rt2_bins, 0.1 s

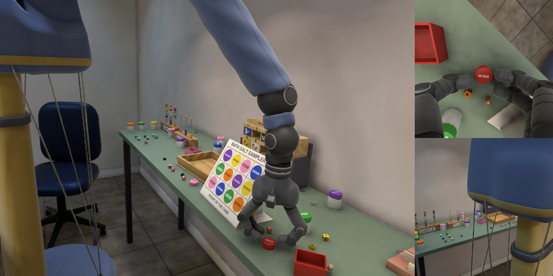R 229 -1013 15, 0 1 -100, -36 93 1, 33, tips 0 -29 159, 15 27 160, -15 27 160. Base. Camera -338 -1343 442, 68 68 -26, 72 -70 4

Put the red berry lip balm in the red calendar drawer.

0 128 128 128 128 128 128 212 128 130 128 128 126 128 128 126 128 128 128 128
